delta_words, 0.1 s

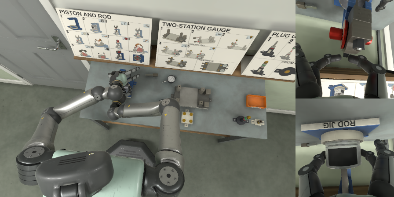R -166 1250 428, 11 50 86, -99 0 12, 77, tips 0 -52 145, 23 78 145, 0 43 145, -23 77 145. L -154 1085 466, 1 65 76, -100 3 -2, 14, tips 0 17 129, 23 -102 130, 0 -15 130, -23 -102 130. Base. Camera 1307, 0 96 27, 100 0 0

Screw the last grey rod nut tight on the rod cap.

R up 1 near 1 close 15t500514499i500501500m500480497r500501500 L right 0 close 1t500499500i500500500m500501500r500500499 B500500500
